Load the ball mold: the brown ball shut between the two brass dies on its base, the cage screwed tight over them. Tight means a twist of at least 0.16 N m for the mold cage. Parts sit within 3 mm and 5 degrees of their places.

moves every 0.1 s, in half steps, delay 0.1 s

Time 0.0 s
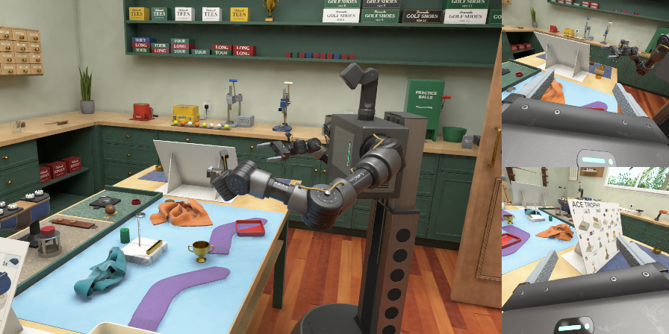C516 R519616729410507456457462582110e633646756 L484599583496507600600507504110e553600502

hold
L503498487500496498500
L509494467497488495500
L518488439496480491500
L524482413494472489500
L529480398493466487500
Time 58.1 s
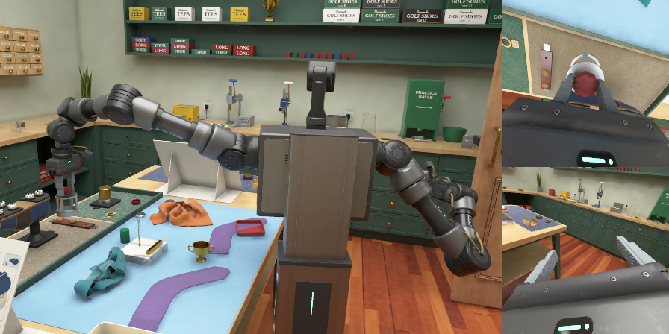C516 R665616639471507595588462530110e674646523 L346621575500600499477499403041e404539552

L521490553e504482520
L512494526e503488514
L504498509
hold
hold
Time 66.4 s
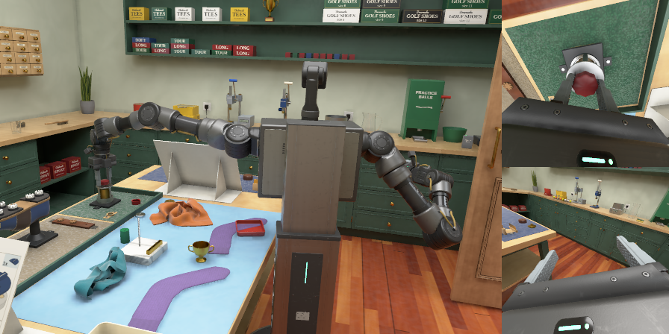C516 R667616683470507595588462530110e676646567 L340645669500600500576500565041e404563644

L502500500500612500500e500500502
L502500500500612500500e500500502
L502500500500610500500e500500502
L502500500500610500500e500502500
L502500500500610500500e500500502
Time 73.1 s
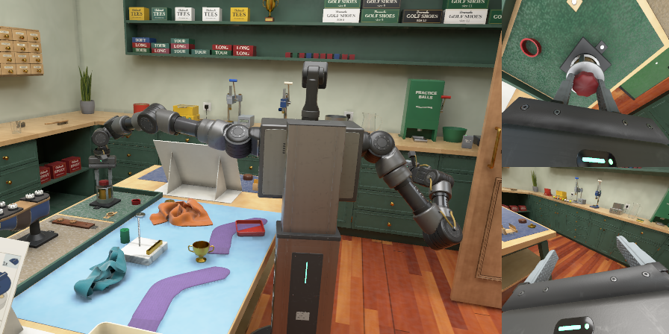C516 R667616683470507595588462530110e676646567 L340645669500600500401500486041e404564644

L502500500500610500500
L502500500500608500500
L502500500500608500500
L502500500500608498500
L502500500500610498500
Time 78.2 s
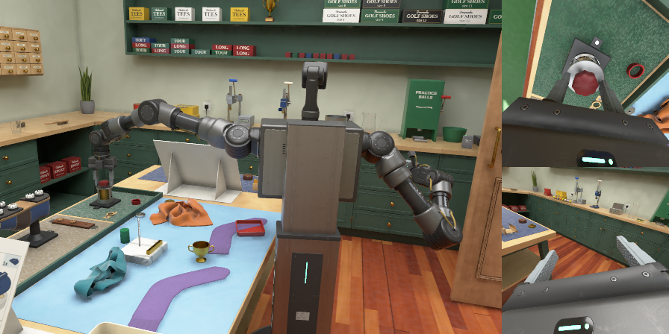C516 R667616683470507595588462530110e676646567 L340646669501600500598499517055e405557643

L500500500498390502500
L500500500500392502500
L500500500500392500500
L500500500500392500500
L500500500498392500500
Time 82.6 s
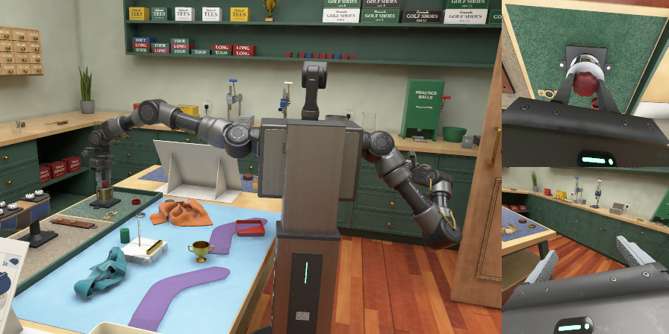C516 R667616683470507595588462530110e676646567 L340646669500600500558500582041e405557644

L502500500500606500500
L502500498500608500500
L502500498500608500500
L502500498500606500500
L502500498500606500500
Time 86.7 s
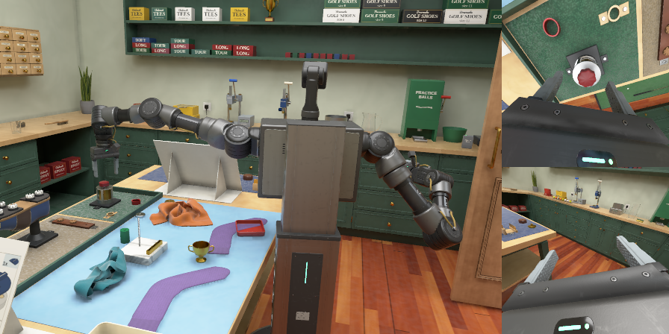C516 R667616683470507595588462530110e676646567 L345632667500600500427500431080e407556646

L549468479498472500500e552436552
L536478484498480500500e537452531
L522488489500488498500
L509496496
hold
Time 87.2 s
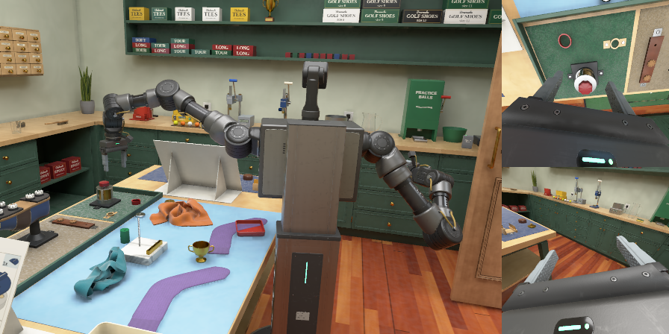C516 R667616683470507595588462530110e676646567 L356624662500600500444500417080e418541658

L500500500
hold
hold
hold
hold
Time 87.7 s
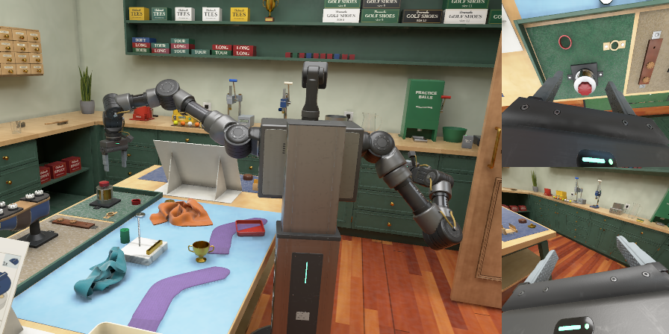C516 R667616683470507595588462530110e676646567 L356624662501600500444500417080e418541658

hold
hold
hold
hold
hold
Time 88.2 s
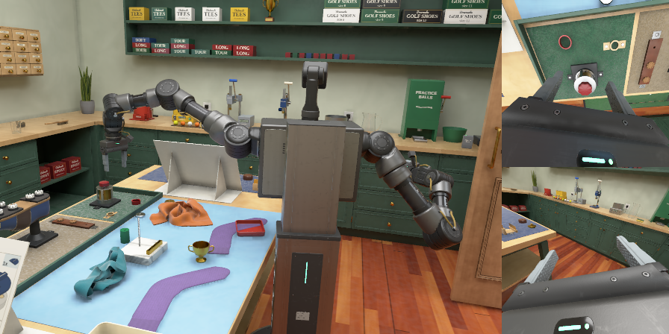C516 R667616683470507595588462530110e676646567 L356624662501600500444500417080e418541658

done
